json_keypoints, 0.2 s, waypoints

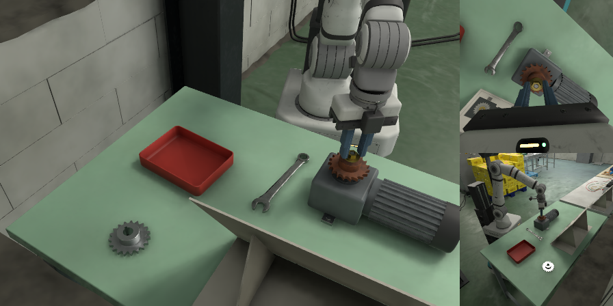R 469 69 147, 0 0 -100, -40 92 0, 25. Camera 1118 -13 686, -72 -18 -67, -26 97 1
{"arm": {"points": [469.5, 68.7, 266.7, 478.2, 48.0, 146.7, 460.1, 89.6, 146.8]}}

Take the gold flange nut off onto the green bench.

{"arm": {"points": [469.8, 68.6, 266.3, 459.6, 48.5, 146.3, 479.7, 89.1, 146.3]}}
